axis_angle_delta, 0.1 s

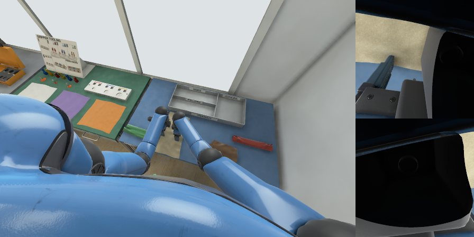R 476 128 18, 1 0 -100, 100 0 1, 85. L 483 237 15, 0 0 -100, -100 -1 0, 85. Base. Camera 95 20 897, 49 15 -86, 29 -96 0

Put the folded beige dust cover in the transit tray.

right position: 0.0 0.0 -0.2
left position: 0.0 0.0 -0.2
base: 0.0 0.0 0.0
